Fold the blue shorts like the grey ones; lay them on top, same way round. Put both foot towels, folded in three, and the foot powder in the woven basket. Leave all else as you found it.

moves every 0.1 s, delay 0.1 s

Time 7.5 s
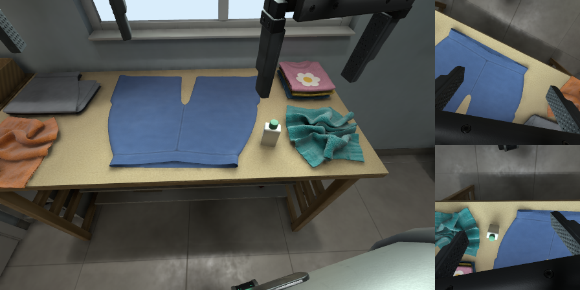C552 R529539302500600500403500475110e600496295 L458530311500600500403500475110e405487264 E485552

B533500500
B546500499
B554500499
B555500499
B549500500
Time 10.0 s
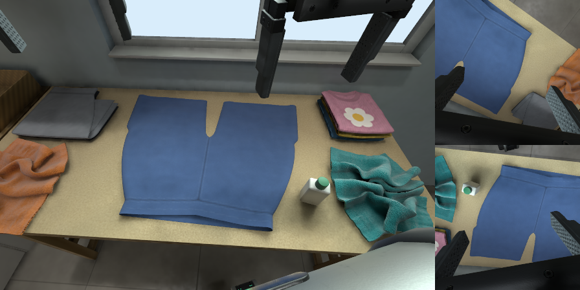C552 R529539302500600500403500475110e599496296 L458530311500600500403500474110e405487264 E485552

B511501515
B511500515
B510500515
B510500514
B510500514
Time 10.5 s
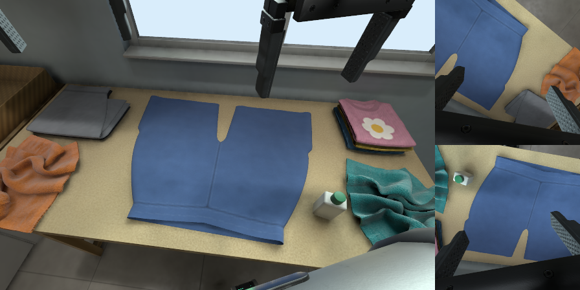C552 R529539302500600500403500475110e599496296 L458530311500600500403500474110e405487264 E485552

B510500513
B509500512
B508500511
B507500511
B507500510
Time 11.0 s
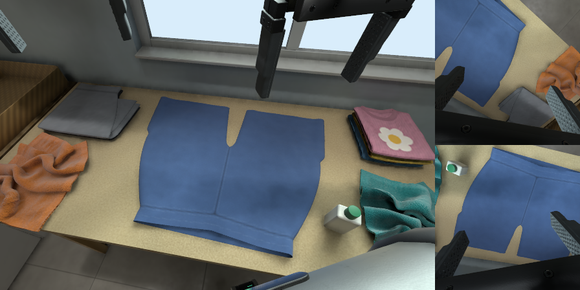C552 R529539302500600500403500475110e600496295 L458530311500600500403500475110e405487264 E485552

B506500508
B505500507
B504500506
B503500505
B503500503
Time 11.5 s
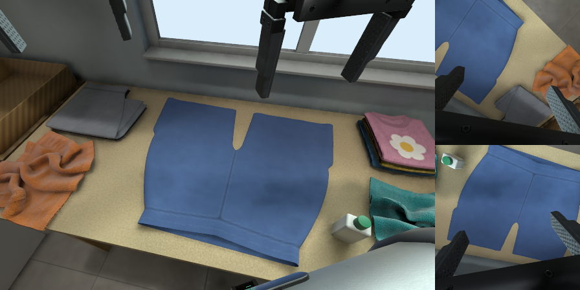C552 R529539302500600500403500475110e600496295 L458530311500600500403500475110e405487264 E485552

hold
hold
hold
hold
hold
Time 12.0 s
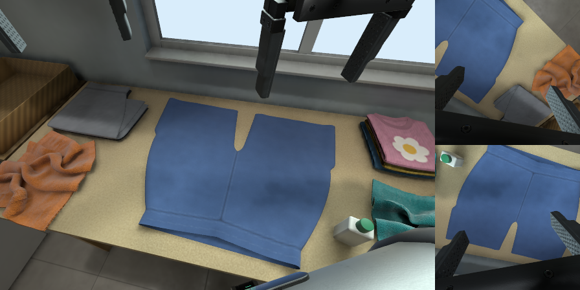C552 R529539302500600500403500475110e600496295 L458530311500600500403500475110e405487264 E485552

hold
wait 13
R500503500 L500503500
R500509500e500509500 L500509500e500509500
R500516500e500517500 L500516500e500517500
R500522500e500522500 L500522500e500522500
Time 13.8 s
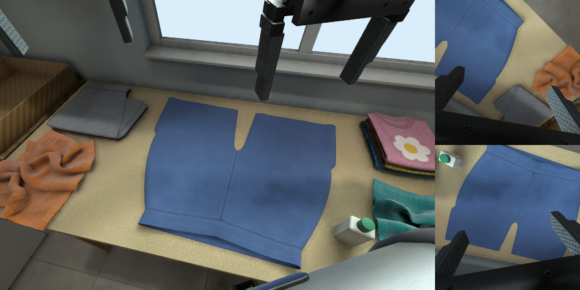C552 R529539302500600500403500475110e600496295 L458530311500600500403500474110e405487264 E485552

R500526500e500523501 L500526500e499523501
R500525500e500522501 L500525500e499522501
R500521500e500520500 L500521500e500520500
R500519500e500520500 L500520500e500520500
R500520500e500520500 L500520500e500520500
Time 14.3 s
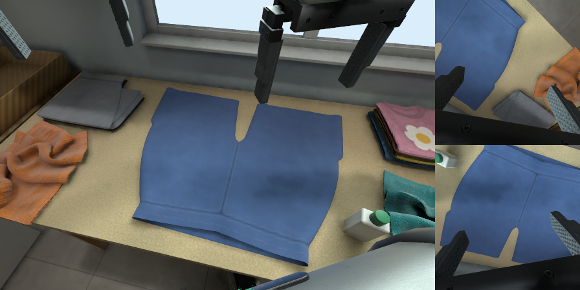C552 R529541302500600500403500475110e600496295 L458532311500600500403500474110e405487264 E485552

R500520501e500520500 L500520500e500520500
R500519500e500520500 L500519500e500520500
R500519500e500520500 L500519500e500520500
R500519500e500519500 L500519500e501520500
R500520500e500520500 L500520500e500520500
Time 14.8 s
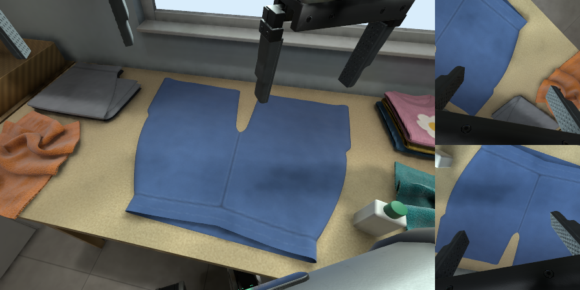C552 R529541302500600500403500475110e600495295 L458532311500600500403500474110e405487264 E485552

R500518500e500519500 L500518500e501519500
R500513500e499517499 L500513500e502517499
hold
hold
hold
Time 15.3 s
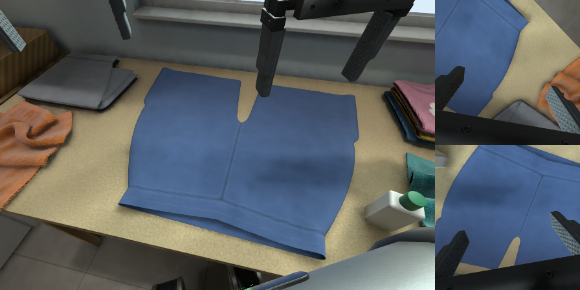C552 R529539302500600500403500475110e600496295 L458529311500600500403500475110e405487264 E485552

hold
hold
hold
B500500503
B500500507
B500500511
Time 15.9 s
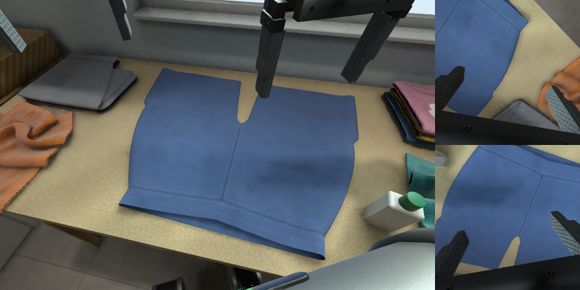C552 R529539302500600500403500475110e600496295 L458530311500600500403500475110e405487263 E485552

B500500513
B500500514
B500500512
B500500508
hold
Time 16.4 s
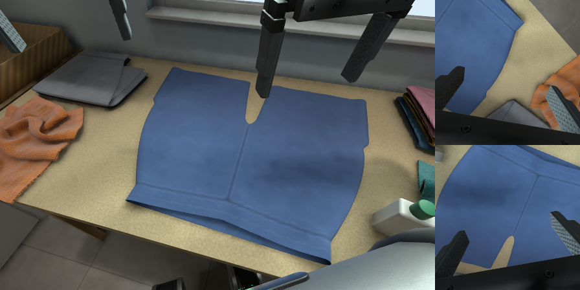C552 R529539302500600500403500475110e600496295 L458530311500600500403500475110e405487264 E485552

hold
hold
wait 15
E495496
E485488
E478482
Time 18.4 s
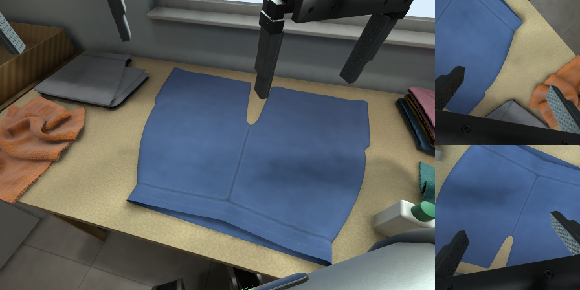C551 R528539302500600500404500473110e599496296 L457530310500600500404500473110e405487262 E484551

E481485
hold
hold
hold
hold
hold
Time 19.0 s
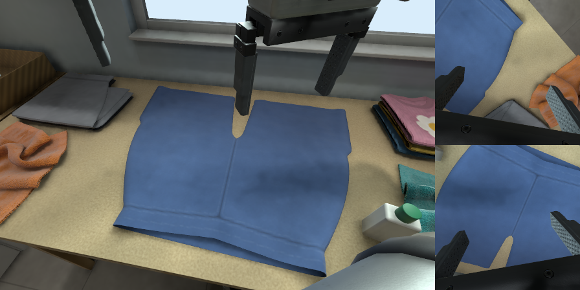C548 R523540303500600500406500467110e594497302 L452531306500600500406500466110e403488255 E480548

hold
hold
B494500500
B486500500
B484500500
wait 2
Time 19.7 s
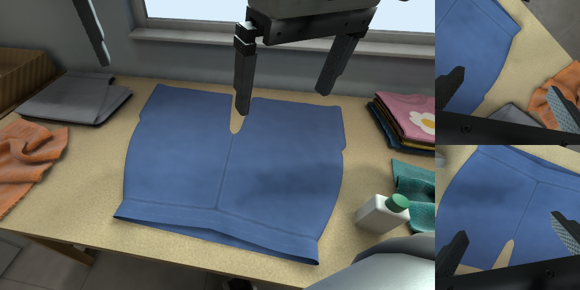C548 R523540303500600500406500467110e594497303 L452531306500600500406500466110e402488255 E480548

hold
hold
B499500501
B499500503
B500500504
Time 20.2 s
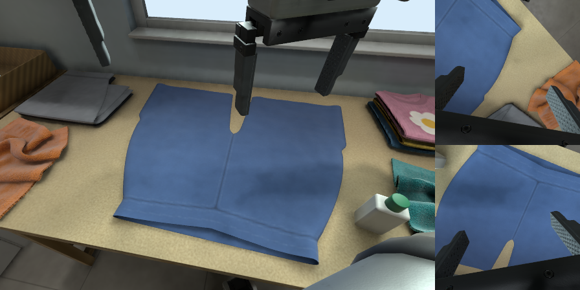C548 R523540303500600500406500467110e594497302 L452531306500600500406500466110e403488255 E480548

B500500505
B500500507
B500500509
B500500510
B500500511
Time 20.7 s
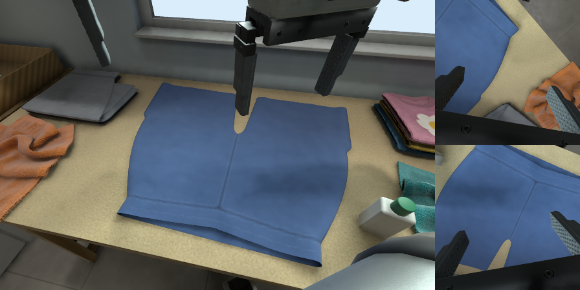C548 R523540303500600500406500467110e594497302 L452531306500600500406500466110e403488255 E480548

B500500512
B500500513
B500500514
B500500515
B500500516
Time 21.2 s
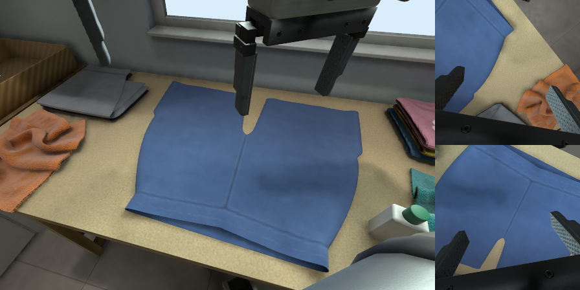C548 R523540303500600500406500467110e595497302 L452531306500600500406500466110e403488255 E480548

B500500517
B500500517
B500500518
B500500518
B500500518
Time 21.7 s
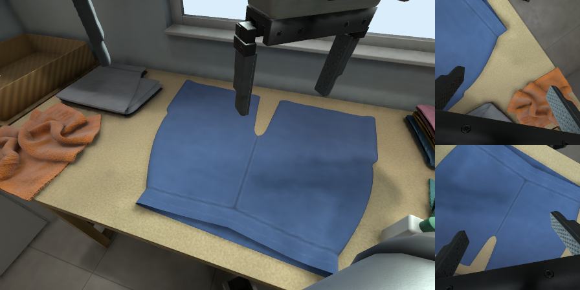C548 R523540303500600500406500467110e594497302 L452531306500600500406500466110e403488255 E480548

B500500518
B500500518
B500500517
B500500517
B500500516
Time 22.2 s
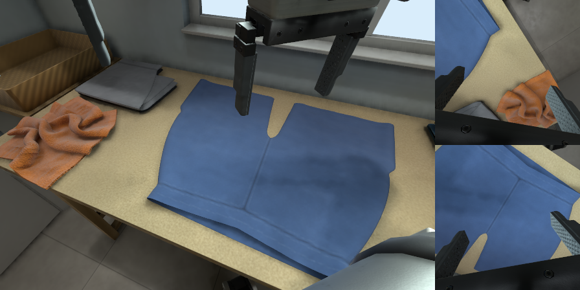C548 R523540303500600500406500467110e594497302 L452531306500600500406500466110e403488255 E480548

B500500516
B500500515
B500500514
B500500513
B500500512
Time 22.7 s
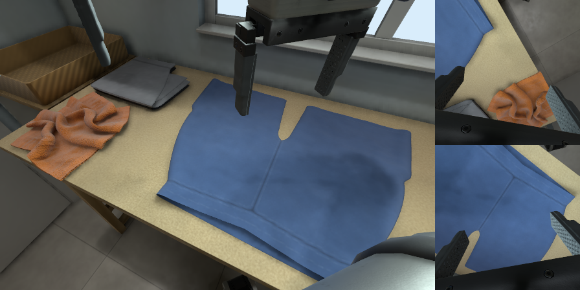C548 R523540303500600500406500467110e595497302 L452531306500600500406500466110e403488255 E480548

B500500510
B500500509
B500500508
B500500506
B500500505
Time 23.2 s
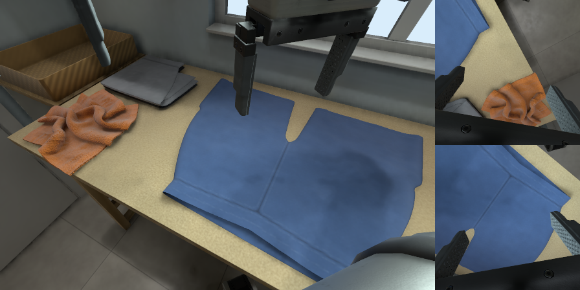C548 R523540303500600500406500467110e594497302 L452531306500600500406500466110e403488255 E480548

hold
B500500502
hold
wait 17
E494500
E481500
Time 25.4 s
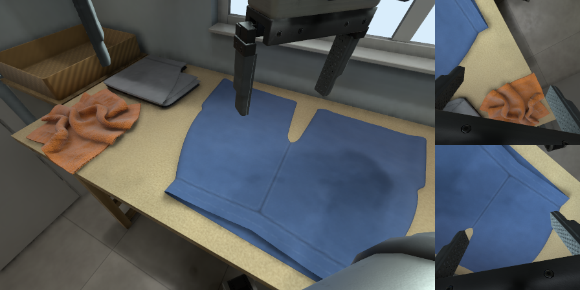C548 R523540303500600500406500466110e594497302 L451531306500600500406500466110e403488254 E480548

E470500
E472500
hold
hold
hold
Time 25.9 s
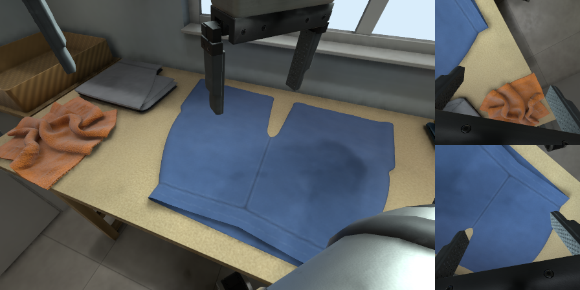C548 R514540305500600500410500456110e585497313 L443531300500600500411500455110e400488243 E473548

hold
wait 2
R497503508501502500496 L502504501500502500496
R494506517503503501493 L505508501500505500493
R492508524504504501500 L507511502500507500500
R491509526504505501500 L508511502500508500496
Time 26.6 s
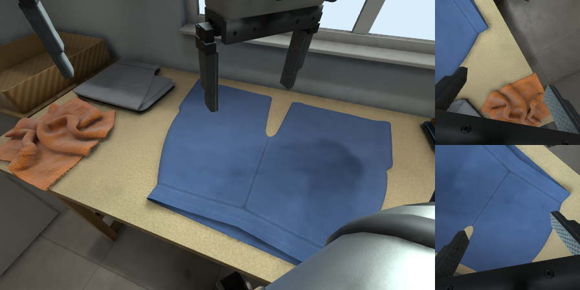C548 R512542310499600503409501458110e584498314 L444533300500600500409500459103e400489244 E473548

R489510530505506501490 L509513502500508500500
R488510533506506501492e491500505 L509514503500509500496
R488511535506507501500e490499505 L510515503500510500500
R487511537507508501496e489501506 L511516503500511500496
R486513539507508502500e487503507 L511517503500512500500
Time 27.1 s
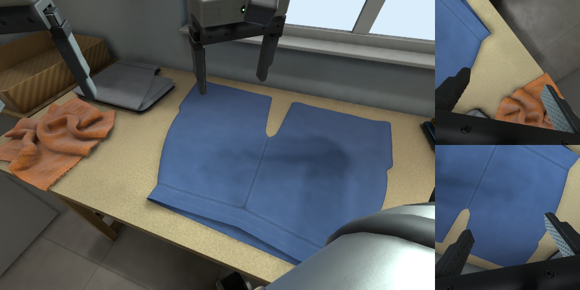C548 R507548327499599512405503469091e578499318 L449541301500600500403500475091e401493248 E473548

R486513540507508502497 L511517503500512500497
R486513541507508501500 L512518503500512500500
R485513542507508501496 L512519503500512500496
R485514543507508502500 L512519503500512500500
R486515543508508502496 L512519503500511500496
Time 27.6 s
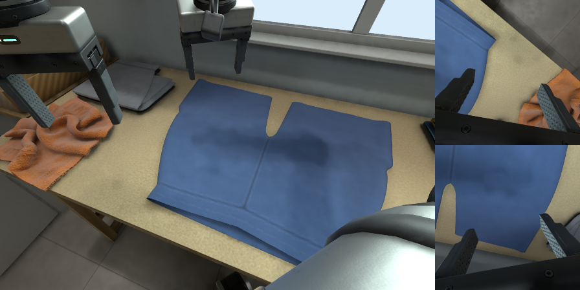C548 R498555352500597525401503486084e569502322 L456551303500600500400500500084e403497254 E473548

R486515542508508502500e479504507 L513520503500511499500e505506510
R486515542508508502496 L511520503500511500496
R486514541507507502500 L511520502500510500500
R487515539507507501496 L511520502500510500496
R488515537507506501500 L510519502500509500500
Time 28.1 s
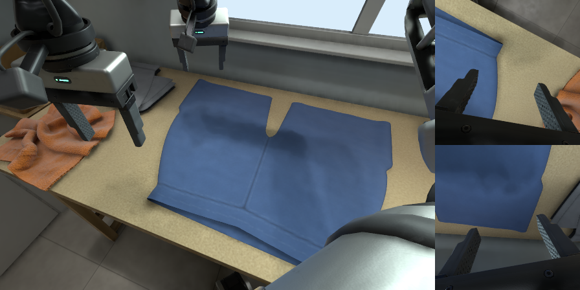C548 R492563372502593536400502499072e557506326 L462561304500600500402500518072e406502260 E473548

R489515535507506501497 L509519502500507500497
R491515533506505501500 L508519501500506500500
R491515530506504501496 L507519501500505500496
R492515527506503501500 L506518500500504499500
R494515523505503501500 L504517499
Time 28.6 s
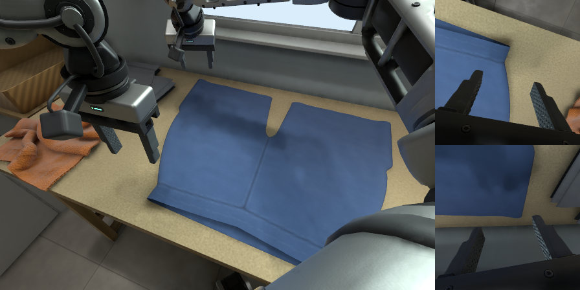C548 R487571390505588547400501509065e545513329 L466572305500600500404500530065e408507264 E473548

R495515520505502500500 L504517499500501500500
R496516519505501500496 L504518499501500500496
R497517518504501500500 L503519499500500500500
R497518517504501499500 L502519499e503506504
R497519516504501499500 L502519499
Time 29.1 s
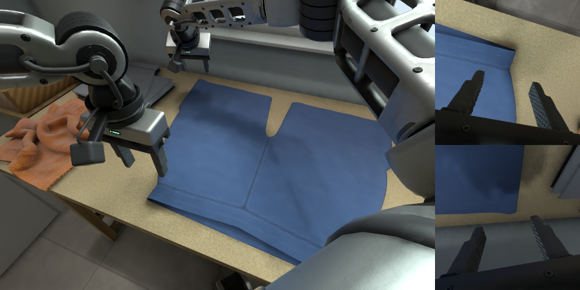C548 R485580400507584553401500512061e538520329 L468581305500600500405500531061e409511266 E473548

R498519515504501500496 L502518499501500500496
R498517514504501500500 L502517499
R498515512503501500500 L502515499500500500500
R498513510502500500500 L502513499
R500510508502500500500 L501510500
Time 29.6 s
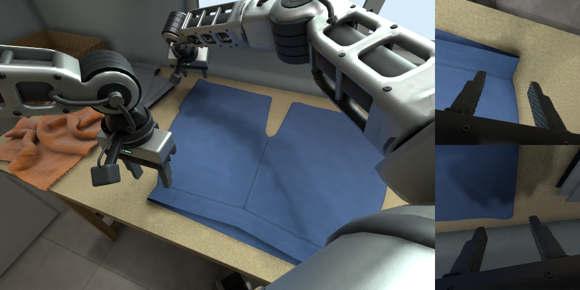C548 R484589408508581558401500514057e531528329 L469590304500600500405500531057e410515268 E473548

R500505504
R500501501501501500497 L500502500500500500497
hold
R500500500500500500500
R500500500
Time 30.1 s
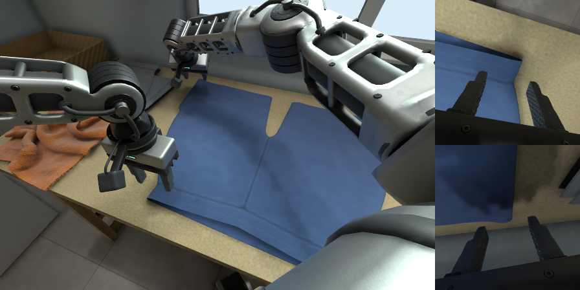C548 R484591409508580560401500514054e530529328 L469592304500600500405500531054e410516268 E473548

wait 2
R500505501 L500504500
R501509502 L500509500
R501514502 L500513500
R501515502 L500514500
R501514501 L500514500
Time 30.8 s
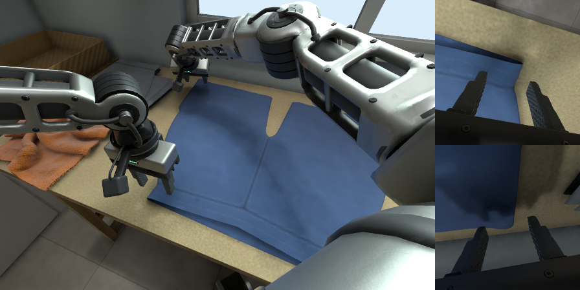C548 R484596410508580560401500514054e528533328 L469597304500600500405500531054e411519269 E473548

R501511501 L500512500
R500509501 L500509500
R500506500 L500506500
R500504500 L500504500
R500504500 L500505500
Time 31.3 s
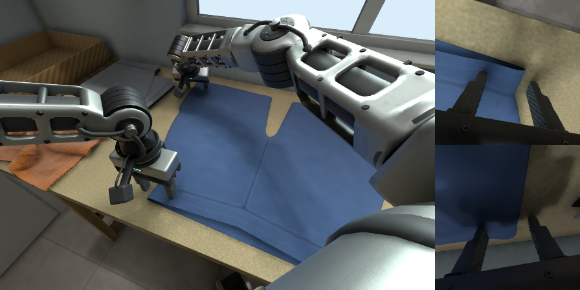C548 R484600411508580560401500514054e527536328 L469601304500600500405500531054e411521270 E473548

hold
hold
L500503500
R500502500499500500494 L500502500500500501495
hold
hold
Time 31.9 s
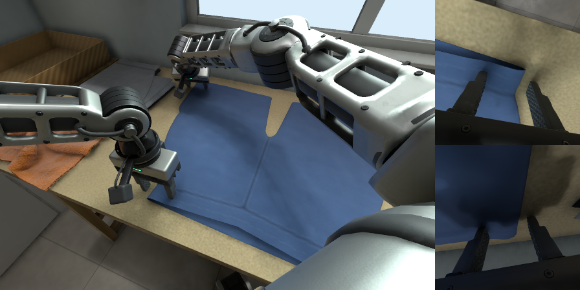C548 R484600411509580560401500514048e527536328 L469601304501600500405500531049e411521270 E473548

hold
R499502500500500500493 L499502501500500501492
hold
hold
R498502500500499501493 L498502500500500501493
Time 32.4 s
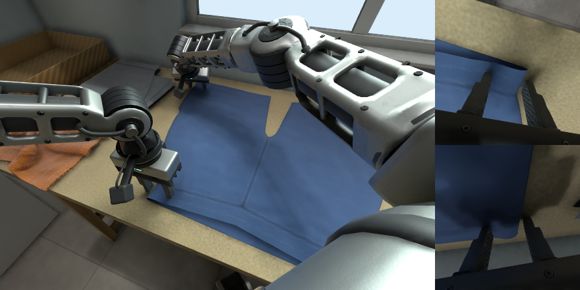C548 R485600411509580560401501515041e527536328 L469601304500600500405500531042e411521270 E473548

hold
hold
hold
R499502500499500500490 L498502501500500501490
R499502500499500500490 L498502501500500501490
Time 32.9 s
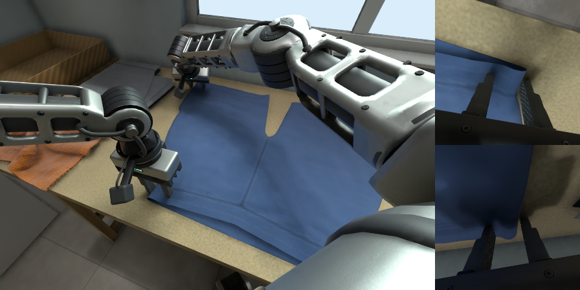C548 R484600411509580560401500514025e527536328 L469601304500600500405500531026e411521270 E473548

hold
hold
R499502499500500501494 L498502500500500500493
hold
hold
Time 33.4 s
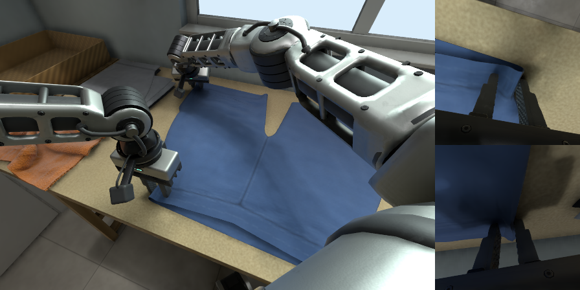C548 R484600411509580560401500514020e527535328 L469601304501600500405501531020e411521270 E473548

hold
R499502500499500500492 L499502500500500501492
hold
hold
hold
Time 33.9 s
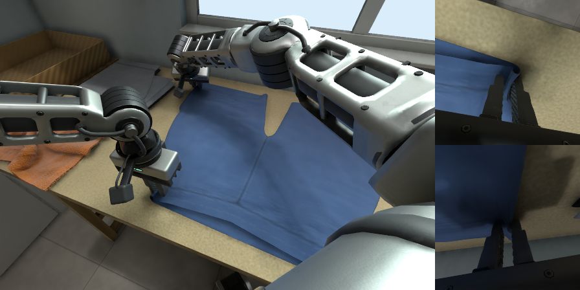C548 R484600411509580559401500514012e527536328 L469601304500600500405500531012e411521270 E473548

R500502500500500500496 L499503500500500501496
hold
R500502500
hold
R500502500500500500495 L498502500499500500495
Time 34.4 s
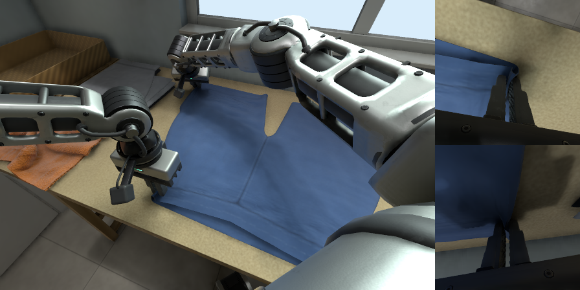C548 R484600411509580560401500514002e527536328 L469601304500600500405500531003e411521270 E473548

hold
hold
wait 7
R501496499 L500498499500499501500
R502490497499499500500 L501494497
R504483497 L503489496500499500500
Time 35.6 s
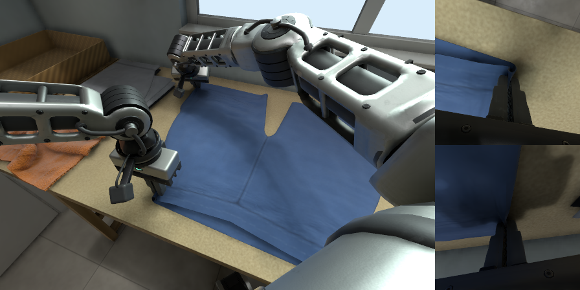C548 R484598410508580560401500514002e529534328 L470600304500600500405500531003e411520269 E473548

R504479496500499500500 L503486496500498500500
R504478495 L503484496500498500500
R505477495500499500500 L504484496500498500500e501488498
R505477495500498500500 L505484496500498500500e504486499
R505477494500498500500e514480500 L506484495500498500500e503489499
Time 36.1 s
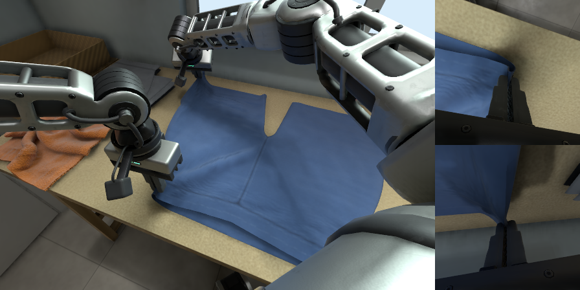C548 R487586407507580560401500511002e537524330 L472592302500600501404500527003e411515269 E473548

R507477492500498500500 L506484493499497500500
R509476491500498500500 L507484492499496500500
R510475489499498500500 L509484491500496500500
R512474487499498500500 L510484489500495500500
R513474485499497500500 L510484488500495500500
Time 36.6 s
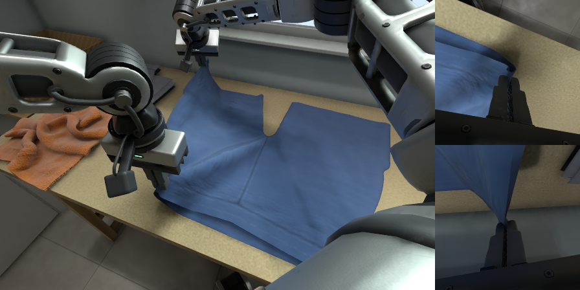C548 R492572401504580560400500507002e547514329 L476582297500600500402500519003e413510268 E473548

R513474485500497500500 L510484488500495500500
R513476485499497500500 L511485489500495500500
R512479486 L509487489500495500500
R510483489499498500500 L508489491499496500500
R507486492 L506491493499497500500
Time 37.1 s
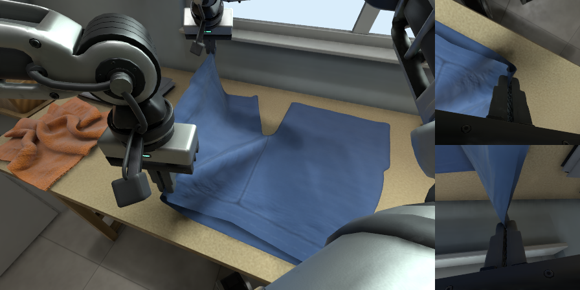C548 R499560394501581559400500502002e559507326 L481575291500600500401500512003e415505267 E473548

R504492496
hold
R500500500
L500500500
hold
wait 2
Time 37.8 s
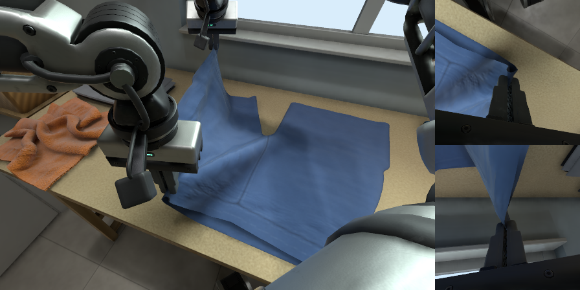C548 R499559393501581559400500502002e561506326 L482574291500600500401500511003e415504267 E473548

hold
B500500499
B500500492
B500500480
R501500500 B500500466
B500500454
R502500500 L501500500 B500500443
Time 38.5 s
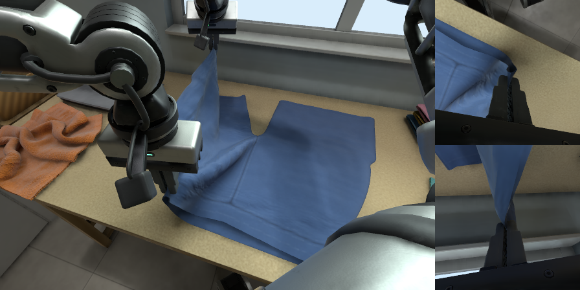C548 R499559393501581559400500502002e561506326 L482574291500600500401500511003e416504267 E473548

B500500435
B500500428
B500500425
R501500500 B500500424
B500500425
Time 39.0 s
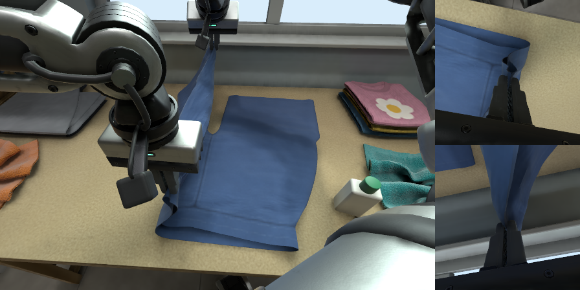C548 R500559393501581559400500502002e562506326 L482574291500600500401500511003e416504267 E473548

B500500429
B500500435
R499499500 B500500444
B500500455
R498500500 B500500467
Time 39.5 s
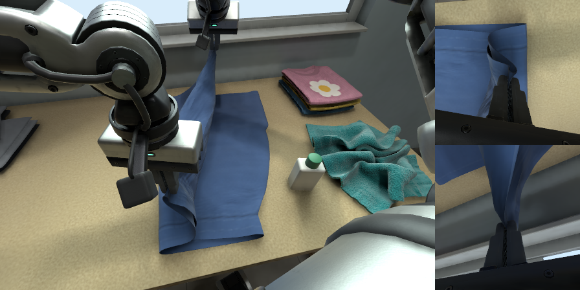C548 R500559393501581559400500502002e562506326 L482574291500600500401500511003e416504267 E473548

B500500480
hold
R499500500 L499500499
hold
hold
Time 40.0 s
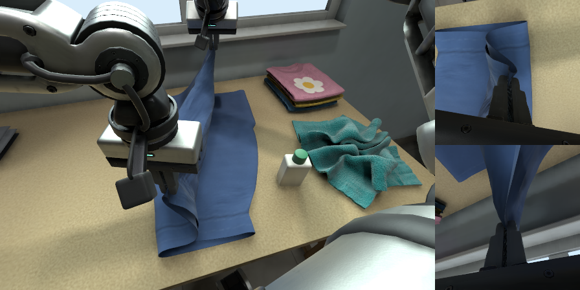C548 R499559393501581559400500502002e561506326 L482574291500600500401500511003e416504267 E473548

hold
R500500500
E503500
E518502
E539506
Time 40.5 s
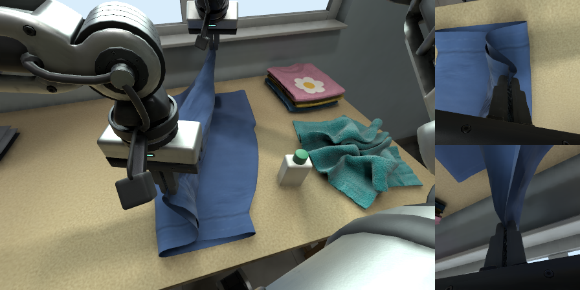C548 R502559393502581559400500504002e563506325 L483574291500600500401500512003e416504269 E474548

E553508
E547507
hold
hold
hold
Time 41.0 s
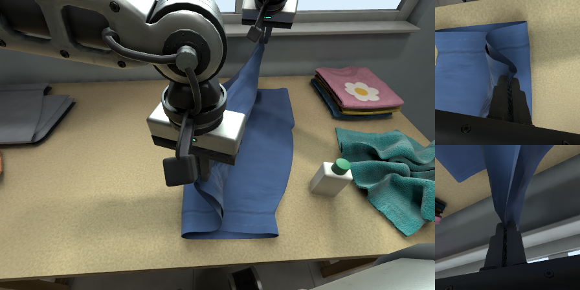C550 R535559390514581557403500524002e581505311 L496574294500600500405500532003e426503285 E486550

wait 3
R501500500 L501500500
R504504499500499501500 L505503498500499500500
R508509498500498503500 L511506495500498500500
R513514498501498504500 L516508493500497500500
R515517497501497504500 L519509492500496500500
